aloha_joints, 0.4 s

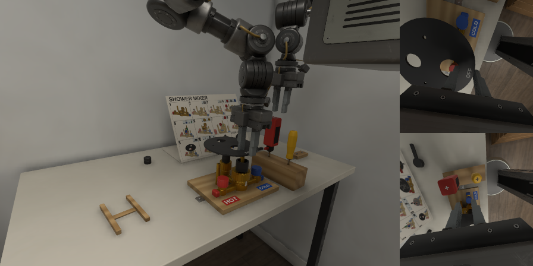R joints 101 14 -113 131 -67 -4 110, 367 -121 270, -1 0 -100, -100 -7 1, 23. L joints 85 2 -117 122 -69 -18 -60, 327 62 169, 0 0 -100, -100 -2 0, 33. Torso joints 919. Base. Camera -74 506 386, 79 -54 -29, -56 -83 4
[1.492, 0.027, -2.040, 2.131, -1.206, -0.308, -1.055, 0.30, 1.769, 0.249, -1.969, 2.290, -1.176, -0.072, 1.915, 0.21, 0.919, 0.000, 0.000, 0.000]

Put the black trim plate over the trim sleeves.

[1.461, -0.046, -2.055, 2.054, -1.188, -0.314, -1.067, 0.23, 1.770, 0.249, -1.969, 2.292, -1.176, -0.072, 1.917, 0.21, 0.919, 0.000, 0.000, 0.000]
